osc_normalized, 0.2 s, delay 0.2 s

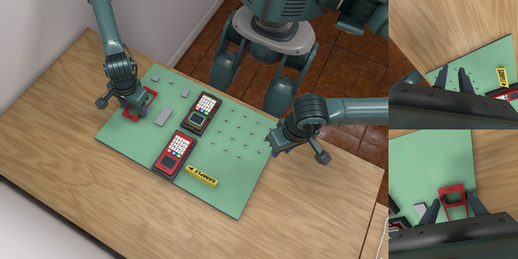R 479 -250 36, 0 0 -100, 0 -100 0, 66. L 419 204 114, 0 0 -100, 77 -64 0, 26. Base. Camera 791 139 838, -39 -21 -90, -49 87 1

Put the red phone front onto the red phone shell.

[0.000, 0.000, 0.000, 0.000, 0.000, 0.000, -0.01, 0.000, 0.000, 0.000, 0.000, 0.000, 0.000, 0.53, 0.000, 0.000, 0.000]
